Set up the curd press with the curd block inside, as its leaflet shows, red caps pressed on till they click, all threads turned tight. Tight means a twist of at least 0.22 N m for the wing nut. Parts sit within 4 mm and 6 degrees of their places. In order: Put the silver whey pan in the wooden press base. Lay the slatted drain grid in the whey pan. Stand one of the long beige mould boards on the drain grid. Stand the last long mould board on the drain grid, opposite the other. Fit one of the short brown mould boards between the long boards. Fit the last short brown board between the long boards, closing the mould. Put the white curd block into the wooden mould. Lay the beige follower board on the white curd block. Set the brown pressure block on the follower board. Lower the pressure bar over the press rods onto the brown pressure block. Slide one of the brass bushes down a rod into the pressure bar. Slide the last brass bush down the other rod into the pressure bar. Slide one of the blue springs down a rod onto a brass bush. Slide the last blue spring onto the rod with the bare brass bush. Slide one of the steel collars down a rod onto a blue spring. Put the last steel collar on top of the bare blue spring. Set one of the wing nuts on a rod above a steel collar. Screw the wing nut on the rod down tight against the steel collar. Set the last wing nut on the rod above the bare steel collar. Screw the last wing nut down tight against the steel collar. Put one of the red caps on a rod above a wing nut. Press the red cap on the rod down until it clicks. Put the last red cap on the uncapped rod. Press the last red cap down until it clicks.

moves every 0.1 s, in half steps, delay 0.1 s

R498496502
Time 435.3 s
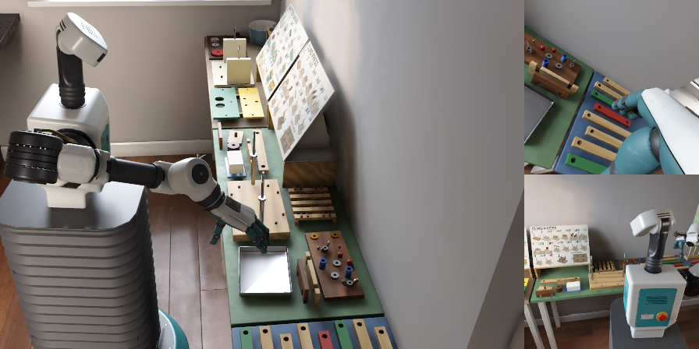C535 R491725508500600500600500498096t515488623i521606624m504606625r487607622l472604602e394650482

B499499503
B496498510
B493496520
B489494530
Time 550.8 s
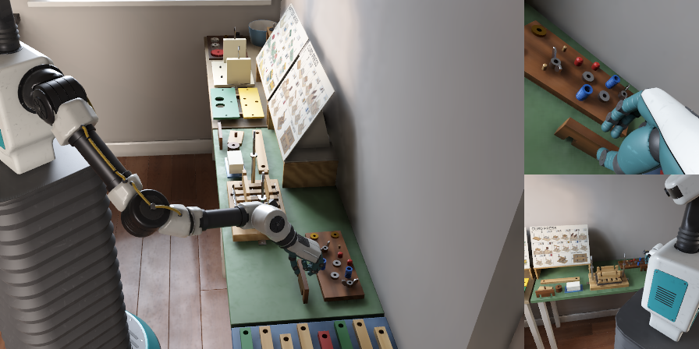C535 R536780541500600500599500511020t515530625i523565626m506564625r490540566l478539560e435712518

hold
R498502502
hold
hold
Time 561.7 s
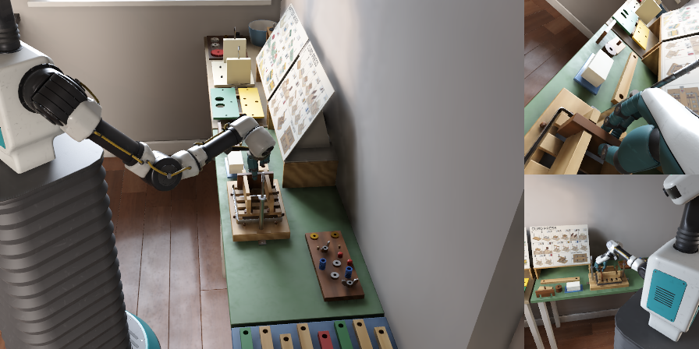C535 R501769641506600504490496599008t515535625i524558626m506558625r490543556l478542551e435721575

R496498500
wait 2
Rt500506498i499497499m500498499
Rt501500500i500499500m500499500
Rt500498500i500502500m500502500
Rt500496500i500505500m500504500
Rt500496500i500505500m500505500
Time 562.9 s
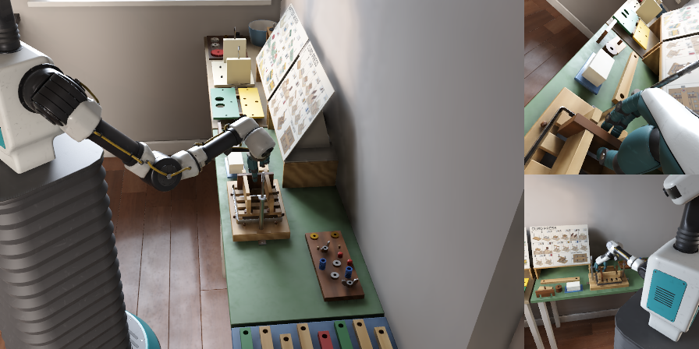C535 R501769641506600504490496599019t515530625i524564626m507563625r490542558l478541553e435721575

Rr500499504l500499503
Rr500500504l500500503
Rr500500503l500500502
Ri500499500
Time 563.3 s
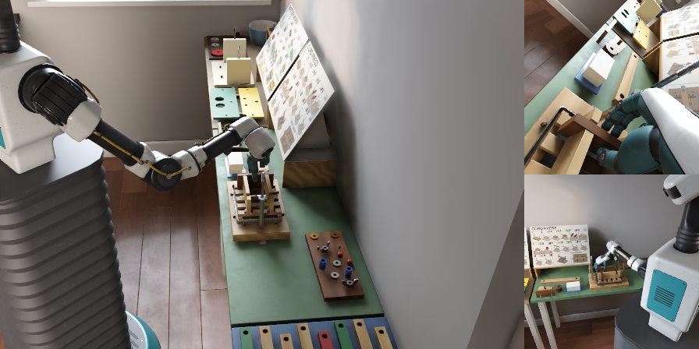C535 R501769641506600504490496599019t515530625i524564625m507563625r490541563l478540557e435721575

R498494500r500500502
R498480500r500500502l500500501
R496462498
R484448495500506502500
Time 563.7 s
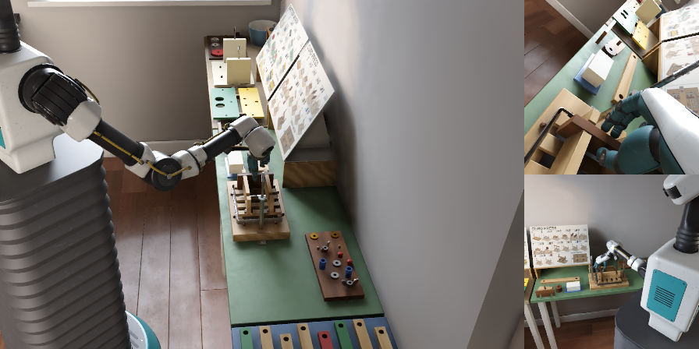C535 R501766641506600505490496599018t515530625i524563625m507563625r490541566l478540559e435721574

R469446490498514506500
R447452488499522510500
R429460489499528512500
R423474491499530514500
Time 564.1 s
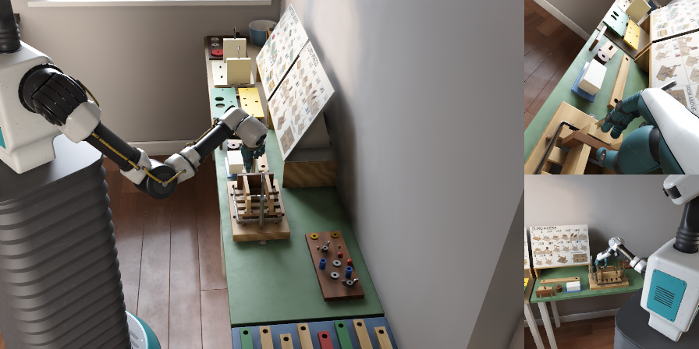C535 R494758639502600504501496600018t515530625i524563625m507563625r490541566l478540559e432725570

R427482493501528512500
R445490494501520510500
R462494497501514508500
R480496499
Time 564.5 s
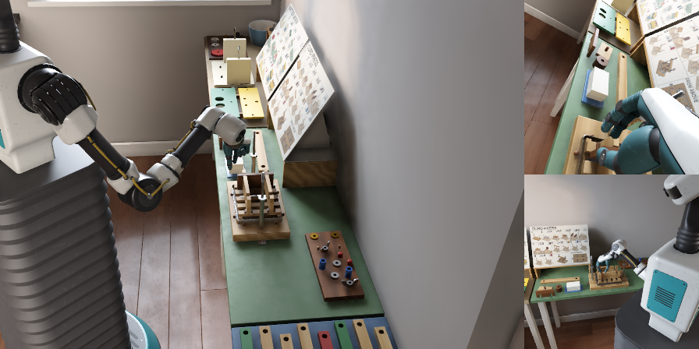C535 R481755637495600504518497598018t515530625i524563625m507563625r490541566l478540559e422732565

R492498501
hold
hold
hold
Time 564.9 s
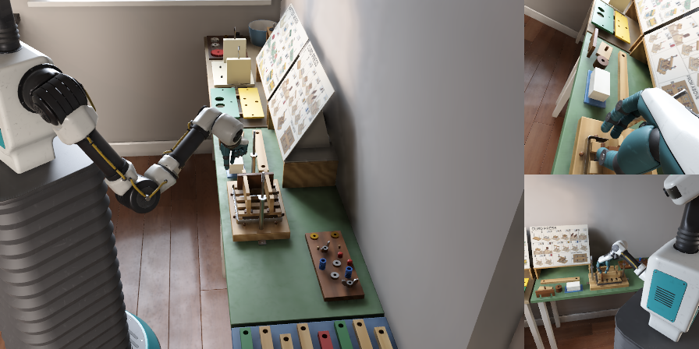C535 R480755637494600504520497598018t515530625i524563625m507563625r490541566l478540559e421733564

B501501499
B503506498
B507512495
B511519493
B515526490
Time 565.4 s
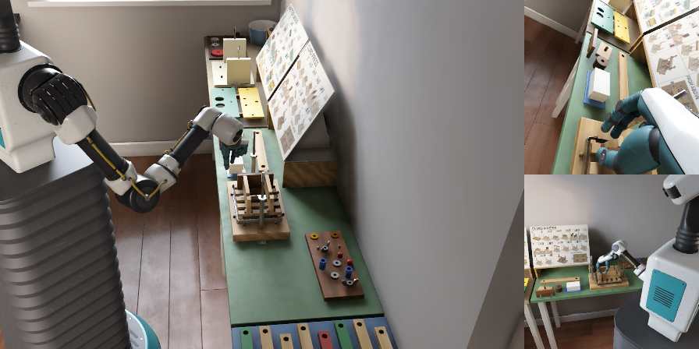C535 R479755638494600505521497598018t515530625i524563625m507563625r490541566l478540559e420733567

B518532488
B522537485
B525543483
B528548481
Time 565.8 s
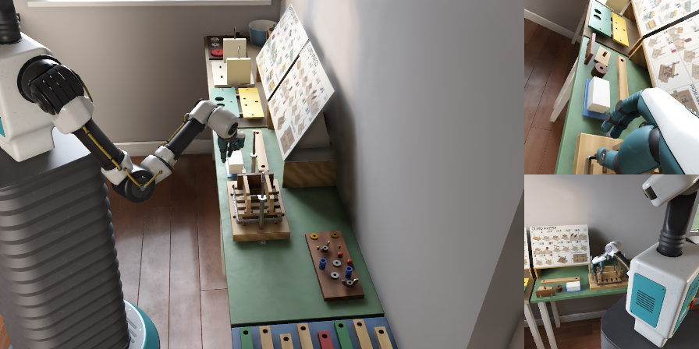C535 R476755648494600505524497597018t515530625i524563625m507563625r490541566l478540559e415733579

B530551479
B533555478
B535559477
B537562476
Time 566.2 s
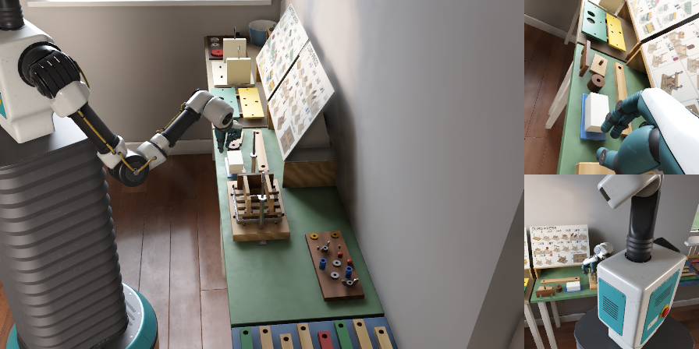C535 R473755666494600505531497595018t515530625i524563625m507563625r490541566l478540559e406733604

B538563475
B539565474
B538564474
B538564474
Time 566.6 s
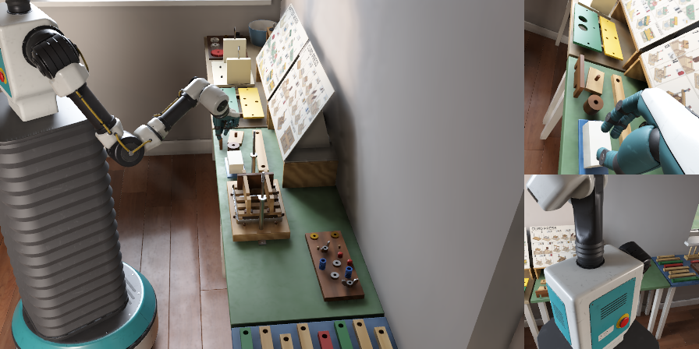C535 R471755685495600505537497593018t515530625i524563625m507563625r490541566l478540559e401733623

B537562475
B537562475
B536560476
B533556478
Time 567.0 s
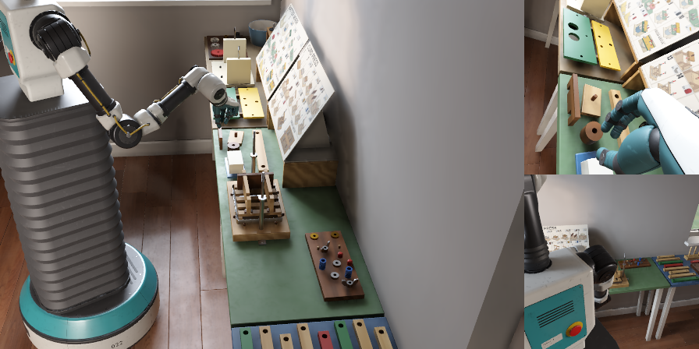C535 R470755705495600506543497590018t515530625i524563625m507563625r490541566l478540559e396732649

B531552480
B528548481
B526544482
B522538485
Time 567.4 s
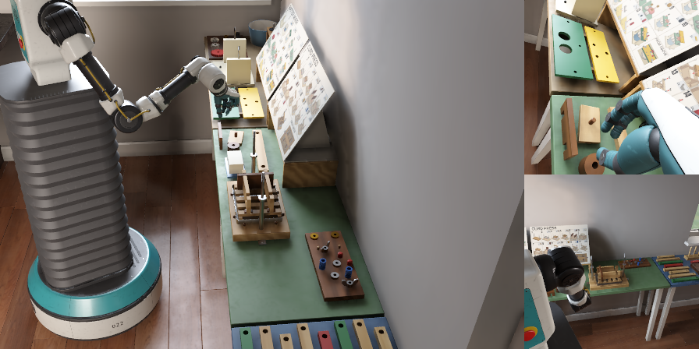C535 R471755722495600506549497587018t515530625i524563625m507563625r490541566l478540559e393732671

B519533487
B515527489
B512521492
B508514495
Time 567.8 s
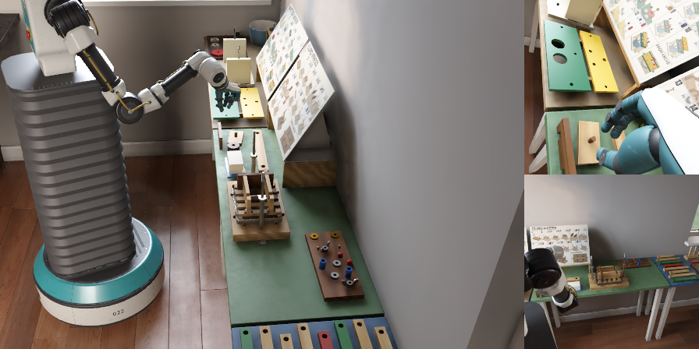C535 R472755733496600506552497585018t515530625i524563625m507563625r490541566l478540559e392732684

B504507497
hold
hold
hold
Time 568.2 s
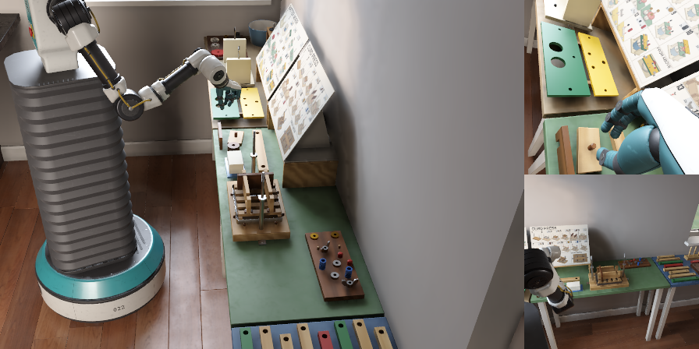C535 R472755736496600506553497585018t515530625i524563625m507563625r490541566l478540559e391732688

hold
hold
hold
hold
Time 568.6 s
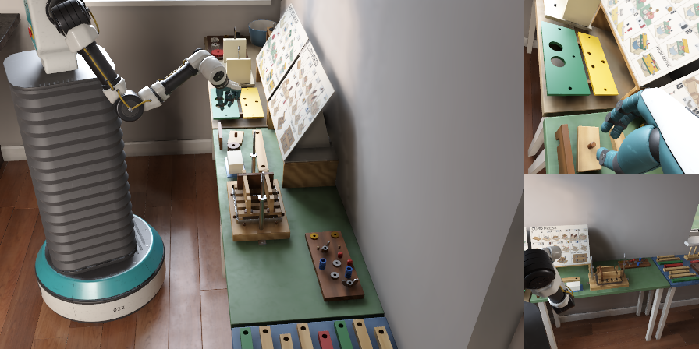C535 R472755736496600506553497585018t515530625i524563625m507563625r490541566l478540559e391733689

hold
R498498500500502500500i500501500m500501500
R496504500502510504500
R494514500505522508500
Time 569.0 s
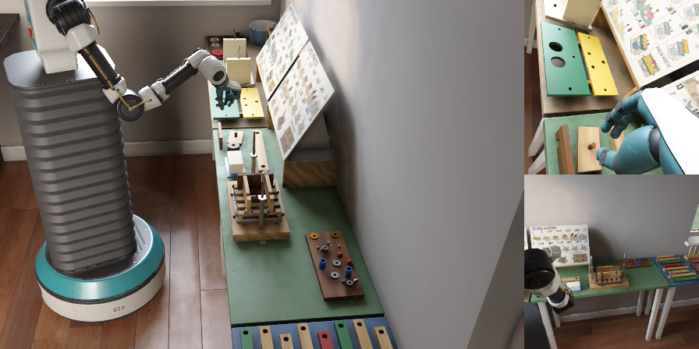C535 R472755736496600506554497584019t515530625i524563625m507564625r490541566l478540559e391733689

R490524501509534511500
R490532499513546515500
R488538497515552517500
R488540495517554515500
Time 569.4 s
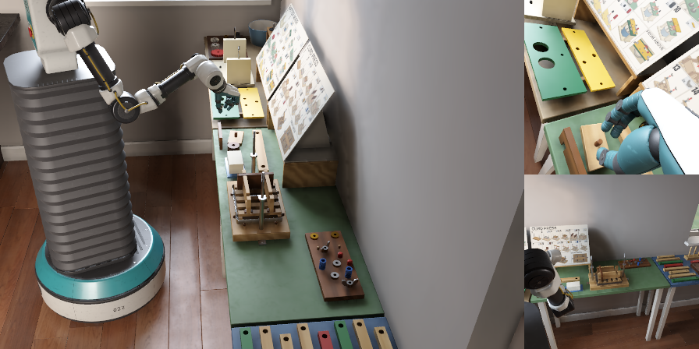C535 R471760736490599513570498571019t515530625i524564625m507564625r490541566l478540559e387735688

R486540497519556513500
R486540497521554511500
R486540497521552511500
R486536497519548509500
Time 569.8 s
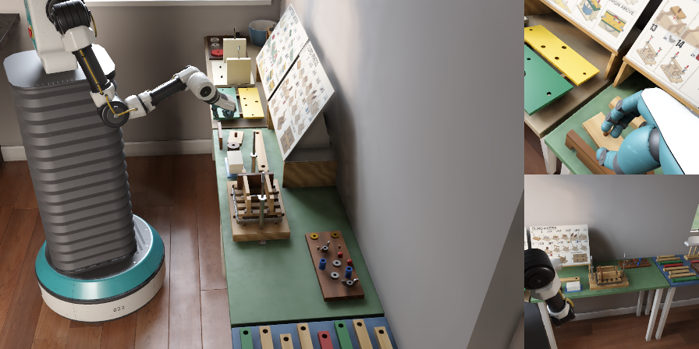C535 R468768736488595530592498540019t515530625i524564625m507564625r490541566l478540559e377738687

R488528499514538505500
R492518501510526501500
R496508500506514500500
hold
